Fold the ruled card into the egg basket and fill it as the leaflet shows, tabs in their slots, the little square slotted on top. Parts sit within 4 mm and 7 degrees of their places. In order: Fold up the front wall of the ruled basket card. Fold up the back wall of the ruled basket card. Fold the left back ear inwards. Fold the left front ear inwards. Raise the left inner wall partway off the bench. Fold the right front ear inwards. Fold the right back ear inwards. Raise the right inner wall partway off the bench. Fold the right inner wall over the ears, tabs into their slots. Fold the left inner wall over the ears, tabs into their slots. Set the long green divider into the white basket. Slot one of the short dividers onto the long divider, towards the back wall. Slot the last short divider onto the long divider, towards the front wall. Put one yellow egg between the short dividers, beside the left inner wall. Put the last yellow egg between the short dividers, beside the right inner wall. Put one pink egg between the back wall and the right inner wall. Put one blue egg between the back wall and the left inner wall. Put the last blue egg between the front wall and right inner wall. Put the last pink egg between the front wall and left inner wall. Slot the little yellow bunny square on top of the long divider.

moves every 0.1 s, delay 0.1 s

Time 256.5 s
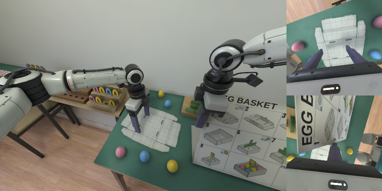C540 R554591313507600498471500404000e593489263 L501616333513599494542500591100e422545310

hold
hold
R495491503501500502500 L500516500
R487483507501500505500 L500530499
R474486513502500508500 L500527499
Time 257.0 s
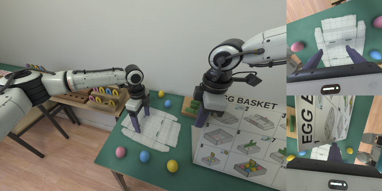C540 R552588314504600499471500404000e593489262 L501620333512599494542500591100e422548310

R463495518503500510500 L500515500
R458500520503500511500 L499507500
R457501521503500511500
R457501522504500511500 L495505497500497500500
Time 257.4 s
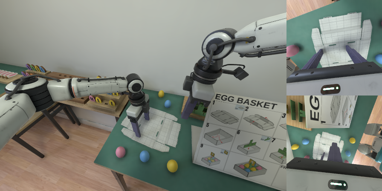C540 R536586321490599502471499404000e590493269 L501625334513599494542500591100e423550310

R457502521504500511500 L491505493500494500500
R458509520504500511500 L488505491499493500500
R461517519504500511500 L487505490499493500500
R469528516504500511500 L487505491500492500500
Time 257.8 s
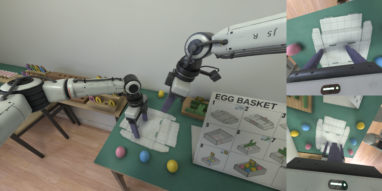C540 R518588330474596508472500404000e585500276 L498625331514599495534500594100e417550309

R478537512504500511500 L488505491500493501500
R487544507503500511500 L490505492500495501500
R494545503503500511500 L492503494500497501460
R499537501503500509500 L496490495500500501460e497492500
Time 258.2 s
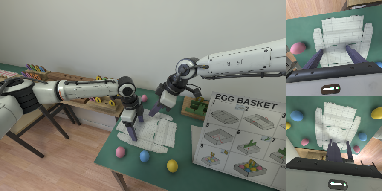C540 R509605334459590512472499404000e587513281 L494625329514599496525500597100e413550307

R501525500502500506500 L499476493500503502460e500485502
R501512499 L496476482500503504500e501485502
R500504499 L489487467499502506460e498489500
L484494461499501507460
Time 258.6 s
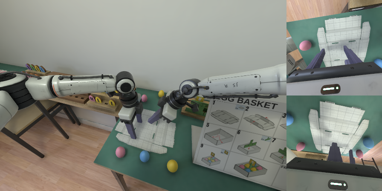C540 R509614334452587513472499404000e590519282 L492617322509599496528501596061e412544307

L484496462499500507460
L488497470499500506460
L492498479499500505460
L496499489499500503468
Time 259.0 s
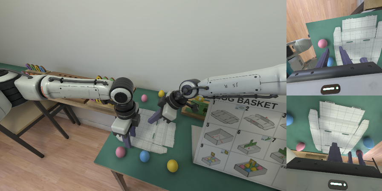C540 R509614334452587514472499404000e590518282 L486616308500600495528504596021e411542307

hold
hold
hold
hold
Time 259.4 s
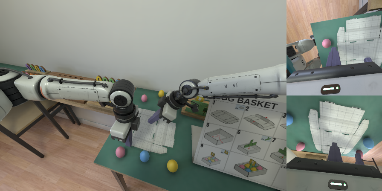C540 R509614334452587514472499404000e590518282 L486615306498600495528505596000e412542307

hold
R500517499501501500500 L499516499500501500500
R500533497501503500500 L499530498500502499500
R500536497 L499528499500502499500
